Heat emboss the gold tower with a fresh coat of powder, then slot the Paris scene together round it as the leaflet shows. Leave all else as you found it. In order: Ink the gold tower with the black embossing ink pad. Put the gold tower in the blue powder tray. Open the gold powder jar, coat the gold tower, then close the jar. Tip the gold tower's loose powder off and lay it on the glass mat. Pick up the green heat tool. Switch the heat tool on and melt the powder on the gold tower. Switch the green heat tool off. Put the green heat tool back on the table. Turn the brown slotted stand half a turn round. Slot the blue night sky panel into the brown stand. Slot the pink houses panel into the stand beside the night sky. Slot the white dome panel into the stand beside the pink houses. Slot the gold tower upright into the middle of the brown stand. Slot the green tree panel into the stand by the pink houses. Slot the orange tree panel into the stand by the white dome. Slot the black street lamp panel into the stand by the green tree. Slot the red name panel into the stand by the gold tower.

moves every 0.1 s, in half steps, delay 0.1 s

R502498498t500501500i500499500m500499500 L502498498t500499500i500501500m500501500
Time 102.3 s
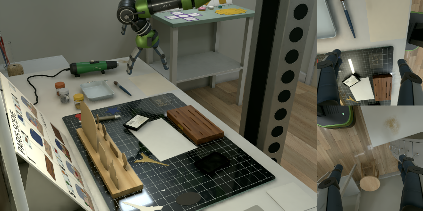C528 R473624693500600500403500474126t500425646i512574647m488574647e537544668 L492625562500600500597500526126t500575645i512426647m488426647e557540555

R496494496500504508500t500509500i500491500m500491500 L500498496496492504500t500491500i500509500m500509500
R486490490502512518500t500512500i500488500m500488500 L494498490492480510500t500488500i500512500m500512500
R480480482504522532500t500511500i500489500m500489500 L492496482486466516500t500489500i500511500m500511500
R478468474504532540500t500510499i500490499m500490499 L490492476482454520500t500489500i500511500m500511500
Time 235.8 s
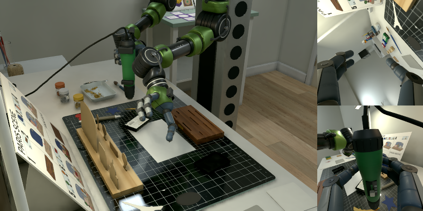C528 R475607537487500401401500513042t500470645i512530646m488528645e508579665 L503614438495515401564576508075t500547646i512454647m488455647e551580555

hold
R506498502
R508498502
R508498502
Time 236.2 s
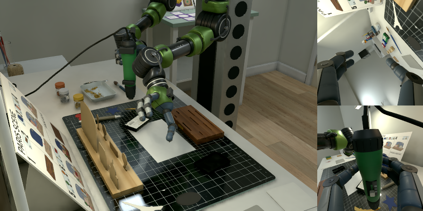C528 R476607537487500401401500513042t500470645i512530646m488528645e508579666 L503614438495515401564576508075t500547646i512454647m488455647e551580555

R508496502
R506496502
R508498502
R508498504
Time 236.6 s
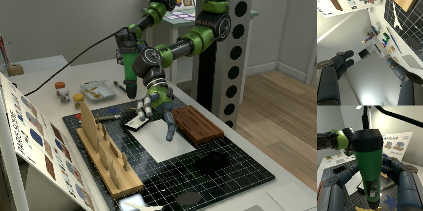C528 R477607537487500401401500513042t500470645i512530646m488528645e508579666 L503614438495515401564576508075t500547646i512454647m488455647e551580555

R508498504
hold
R506498502
R506498502
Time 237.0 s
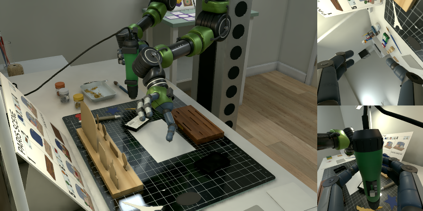C528 R478607538487500401401500513042t500470645i512530646m488528645e508579667 L503614438495515401564576508075t500547646i512454647m488455647e551580555

R508498502
R508496502
R508496502
R508498502
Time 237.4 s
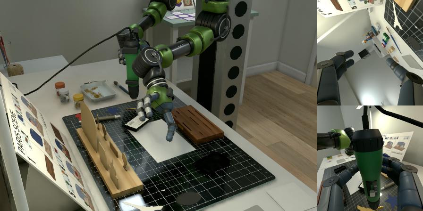C528 R479607538487500401401500513042t500470645i512530646m488528645e508579667 L503614438495515401564576508075t500547646i512454647m488455647e551580555

hold
R506498500
R506498500
R508496502
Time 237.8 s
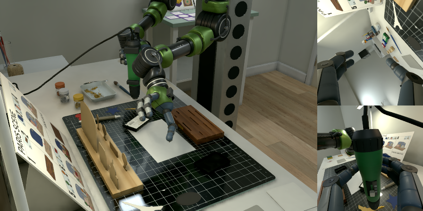C528 R480607538487500401401500513042t500470645i512530646m488528645e508579668 L503614438495515401564576508075t500547646i512454647m488455647e551580555

R508498502
R508498502
R508498502
hold
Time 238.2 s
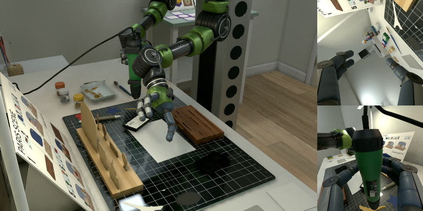C528 R481607538487500401401500513042t500470645i512530646m488528645e508579668 L503614438495515401564576508075t500547646i512454647m488455647e551580555

R506496502
R506498502
R508498502
R508498502
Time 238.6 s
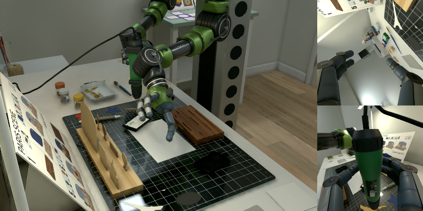C528 R482607538487500401401500513042t500470645i512530646m488528645e508579669 L503614438495515401564576508075t500547646i512454647m488455647e551580555

hold
hold
hold
R504498502
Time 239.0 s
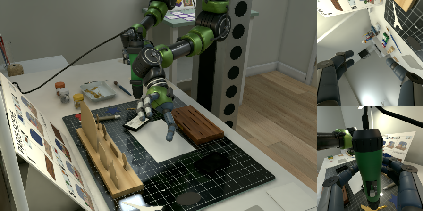C528 R483607538487500401401500513042t500470645i512530646m488528645e508579669 L503614438495515401564576508075t500547646i512454647m488455647e551580555

R506498502
hold
R506498502
R506498502
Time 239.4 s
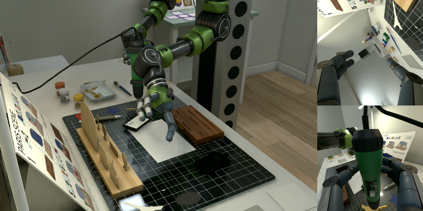C528 R483607538487500401401500513042t500470645i512530646m488528645e508579669 L503614438495515401564576508075t500547646i512454647m488455647e551580555

R508498502
hold
R506496502
R506496500
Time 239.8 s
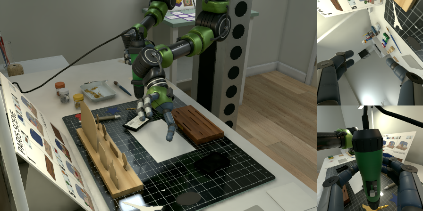C528 R484607538487500401401500513042t500470645i512530646m488528645e508579670 L503614438495515401564576508075t500547646i512454647m488455647e551580555

R506498500
R506498500
hold
R506498500
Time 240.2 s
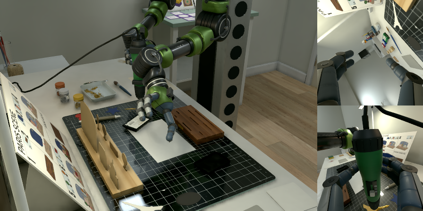C528 R485607538487500401401500513042t500470645i512530646m488528645e508579670 L503614438495515401564576508075t500547646i512454647m488455647e551580555

hold
R506498500
R506496500
hold
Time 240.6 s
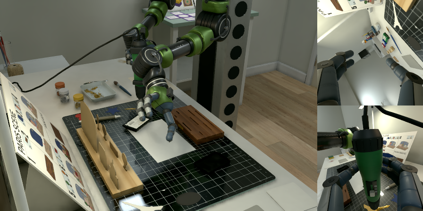C528 R486607537487500401401500513042t500470645i512530646m488528645e508579670 L503614438495515401564576508075t500547646i512454647m488455647e551580555

R506498500
R506498500
hold
R504496500
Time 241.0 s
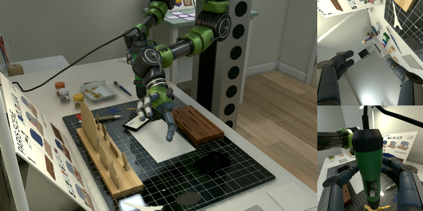C528 R486607537487500401401500513042t500470645i512530646m488528645e508579670 L503614438495515401564576508075t500547646i512454647m488455647e551580555

R504498500
R506498500
hold
R506498502
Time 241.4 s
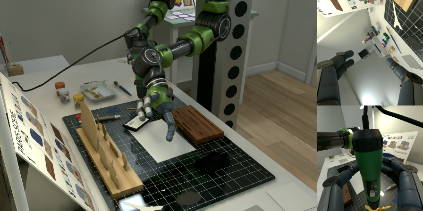C528 R487607537487500401401500513042t500470645i512530646m488528645e507579670 L503614438495515401564576508075t500547646i512454647m488455647e551580555

R506498502
R506498500
R506496500
R506496500
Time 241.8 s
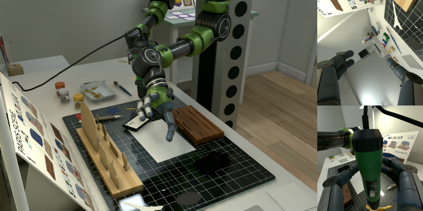C528 R488607537487500401401500513042t500470645i512530646m488528645e507579670 L503614438495515401564576508075t500547646i512454647m488455647e551580555

R506498500
R506498500
hold
R504498500
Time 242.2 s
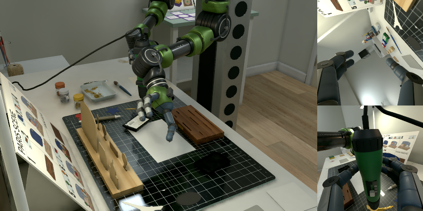C528 R489607536487500401401500513042t500470645i512530646m488528645e507579670 L503614438495515401564576508075t500547646i512454647m488455647e551580555

R506498500
hold
R506498500
R506498500
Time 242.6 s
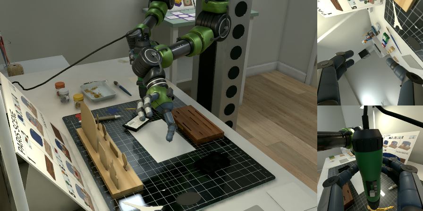C528 R489607536487500401401500513042t500470645i512530646m488528645e507579670 L503614438495515401564576508075t500547646i512454647m488455647e551580555

R506498500
R506496500
R506496500
R508498498
